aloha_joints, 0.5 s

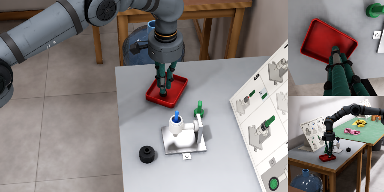R joints -11 -21 73 51 -18 65 -26, 637 294 46, 0 0 -100, 64 -77 0, 16. Torso joints 834. Camera 485 -597 936, 7 69 -72, 99 -11 -1
[-0.188, -0.370, 1.272, 0.892, -0.310, 1.142, -0.452, 0.13, 0.834]

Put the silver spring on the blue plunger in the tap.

[-0.187, -0.372, 1.216, 0.912, -0.324, 1.185, -0.465, 0.10, 0.834]
